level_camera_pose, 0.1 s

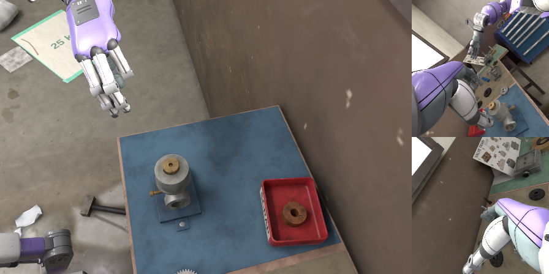R 17 341 -70, 74 29 61, 50 36 -79, 96, tips 15 -12 123, 21 106 124, 4 106 125, -13 107 122. L -131 386 331, 32 90 -31, -20 38 90, 70, tips 15 -4 124, 24 -89 125, 6 -89 125, -10 -40 66. Camera 611, 0 84 55, 100 -1 0
R504585233574529561550536421096t500500500i500500500m500500500r500500500 L467597333532590469480538590070t500500500i500500500m500500500r500500500

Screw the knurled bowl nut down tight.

R504585232574529561550536421096 L466596334534588467481541589070
